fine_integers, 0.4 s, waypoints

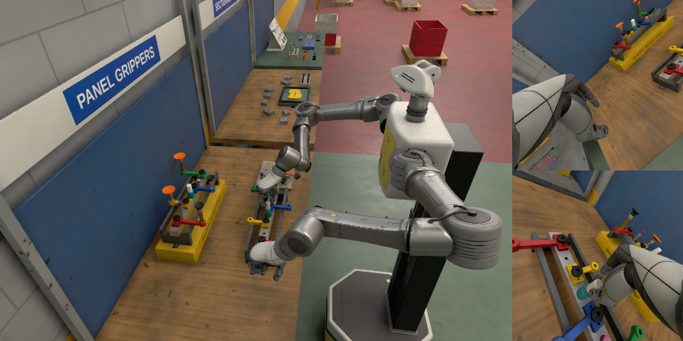R 581 57 153, 1 -1 -100, 81 58 1, 6, tips 16 35 134, 17 66 135, 7 48 68, -11 46 60. L 502 552 333, 0 0 -100, -98 20 0, 26, tips 14 -21 134, 16 -80 136, 7 -47 80, -11 -44 71. Base. Camera 379 1150 1134, 18 -79 -58, -98 -18 -5
58136,5680,15267,14307,27819,-4,619,1601,3485,13365,1661,6614,13499,706,4834,6809,-1072,4622,6017,50249,55164,33270,19855,-24343,-13,2620,1376,-2118,13387,1638,-8038,13557,685,-4678,7975,-1085,-4366,7136,0,0,0

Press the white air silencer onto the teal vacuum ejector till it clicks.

58099,5673,14388,14320,27814,0,0,1701,6386,12165,2192,3810,12246,701,4835,6800,-1068,4554,6028,50247,55143,33278,19849,-24339,-20,2629,1358,-2084,13436,1577,-8008,13561,682,-4663,7981,-1089,-4386,7100,5,-10,-2
